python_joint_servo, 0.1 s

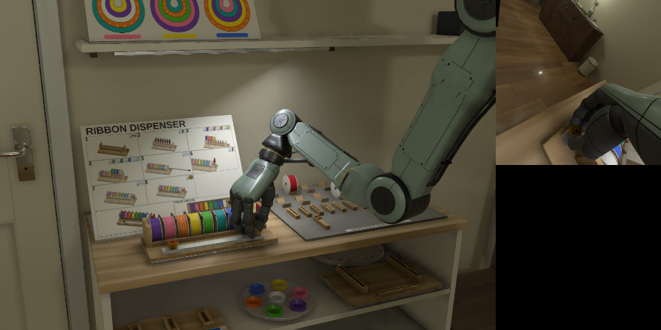R joints 1 18 93 37 -106 -86, 567 103 44, 10 -4 -99, -8 100 -4, 16, tips 19 38 149, 31 73 150, 8 74 149, -13 48 74. Torso joints 672. Base. Camera -320 851 542, 74 -61 -28, -64 -77 0
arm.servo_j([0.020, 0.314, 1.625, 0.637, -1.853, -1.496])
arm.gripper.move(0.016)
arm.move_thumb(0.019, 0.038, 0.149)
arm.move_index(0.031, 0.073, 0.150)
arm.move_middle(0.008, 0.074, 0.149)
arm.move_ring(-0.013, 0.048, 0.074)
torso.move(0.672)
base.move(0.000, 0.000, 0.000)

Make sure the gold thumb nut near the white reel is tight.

arm.servo_j([0.018, 0.314, 1.626, 0.637, -1.854, -1.495])
arm.gripper.move(0.001)
arm.move_thumb(0.023, 0.065, 0.139)
arm.move_index(0.028, 0.059, 0.145)
arm.move_middle(0.008, 0.064, 0.144)
arm.move_ring(-0.013, 0.049, 0.071)
